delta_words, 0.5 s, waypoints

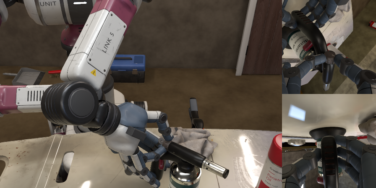R 32 566 501, 67 50 -55, 63 0 78, 20, tips 0 -19 144, 23 18 146, 0 19 146, -23 17 146. L 44 461 478, 69 67 29, 42 -69 58, 12, tips 0 17 144, 23 -78 145, 0 -12 144, -23 -78 145. Camera 675, 0 57 82, 100 0 0

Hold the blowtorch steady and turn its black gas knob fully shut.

R right 0 tipaway 0 close 15t500525488i500486495m500484494r500488496 L down 1 tipaway 2 tipright 2 close 12t500473485m500532483
